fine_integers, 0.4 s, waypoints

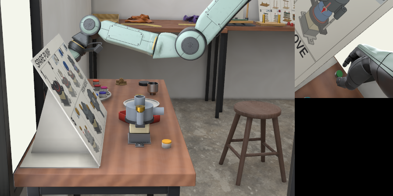R 755 32 43, 0 0 -100, 85 53 0, 25, tips 20 26 148, 20 87 150, 8 52 89, -13 48 79. Base. Camera 331 1424 466, 9 -96 -28, -100 -10 2
75527,3151,4309,15218,27473,-45,2455,1957,2575,14832,1989,8662,15000,803,5218,8940,-1340,4802,7940,0,0,0

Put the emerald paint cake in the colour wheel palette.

75499,3087,2261,15214,27476,-28,954,1968,3694,14832,2101,7488,15005,836,5215,8892,-1339,4795,7963,22,0,0
